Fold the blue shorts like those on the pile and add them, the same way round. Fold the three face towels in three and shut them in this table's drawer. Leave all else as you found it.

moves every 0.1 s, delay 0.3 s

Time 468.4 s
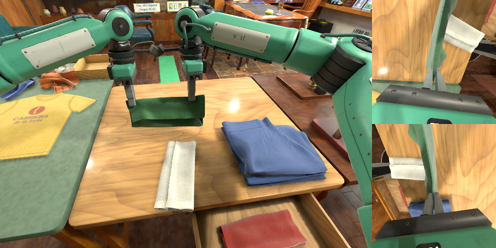C543 R503580369502599486485514598005e585538336 L456582361502599486515486402008e387542308 E492542

R499499499
hold
R500499499
hold
hold
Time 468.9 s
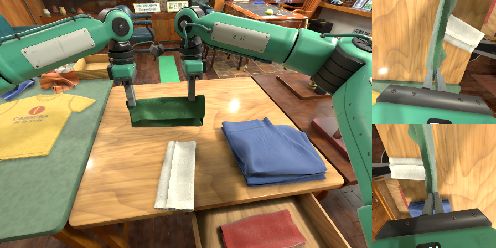C543 R502580369502599486485514598005e585538336 L456582361502599486515486402008e386542308 E492542

hold
B499499500
B493494500
B485487500
B476480500
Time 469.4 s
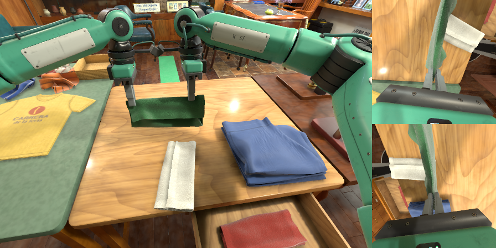C543 R503580369502599486485514598005e585538336 L456582361502599486515486402008e387542308 E492542

B469474499
B462469499
B457465500
B453461500
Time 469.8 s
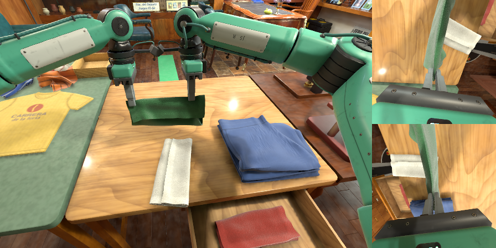C543 R503580369503599486485514598005e588538333 L456582360502599486515486402008e389542305 E492542

B450458499
B448456499
B448456500
B449458500
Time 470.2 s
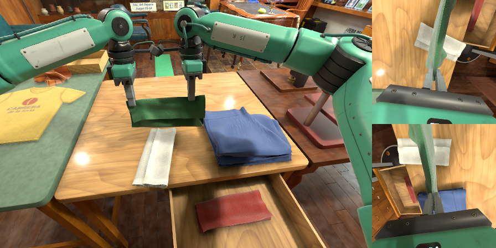C543 R503580369502599486485514598005e588538333 L456582361502599486515486402008e390542305 E492542

B452460499
B455463499
B460467500
B467472500
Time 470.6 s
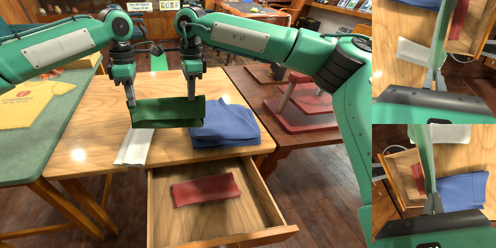C542 R502580369502599486485514598005e587538334 L456582361502599486515486402008e389542306 E492542

B474478499
B481485499
L498500500 B489491500
hold
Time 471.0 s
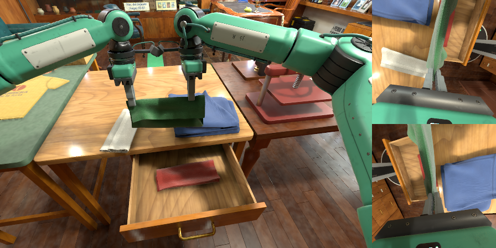C542 R502580370502599486485514598005e585538336 L456582361502599486515486402008e387542308 E492542

hold
hold
hold
hold
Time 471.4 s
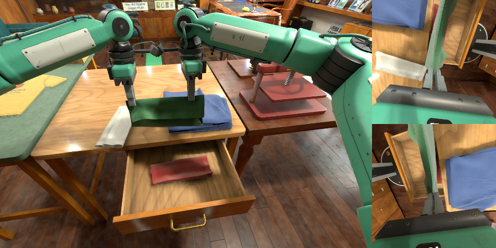C543 R502580369502599486485514598005e584538336 L456582361502599486515486402008e386542308 E492542

hold
hold
hold
hold
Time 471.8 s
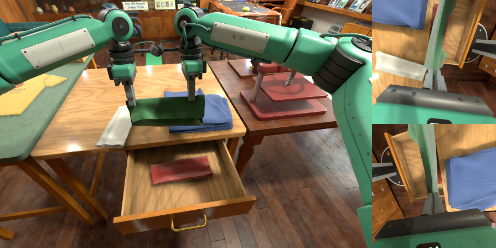C542 R502580369502599486485514598005e585538336 L456582361502599486515486402008e386542308 E492542

hold
hold
hold
hold
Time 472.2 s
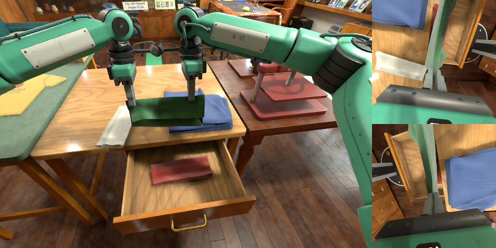C543 R503580369502599486485514598005e585538336 L456582361502599486515486402008e386542308 E492542

hold
hold
R503499493 L502499493
R505500487 L505500487
